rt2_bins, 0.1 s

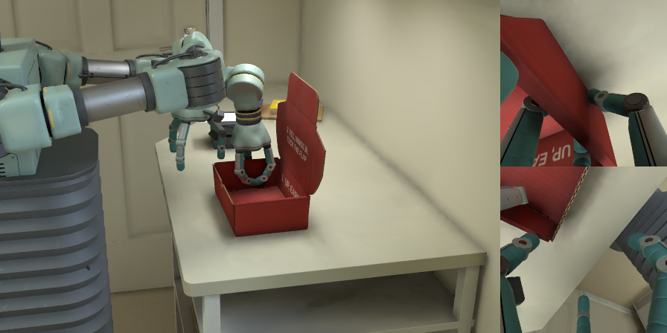R 423 117 101, -5 0 -100, -100 -3 5, 118, tips 0 -67 147, 58 34 147, -58 34 147. L 569 117 25, 8 0 -100, -5 100 0, 5, tips 0 12 143, 6 -7 141, -6 -8 141. Base. Camera 257 -1328 641, 19 91 -37, 98 -21 0

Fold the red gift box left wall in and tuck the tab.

0 128 128 125 128 128 128 42 128 128 128 128 128 128 128 128 128 128 128 128 128 128 128 255 128 128 128 128 128 128 128 128 128 128 128 128
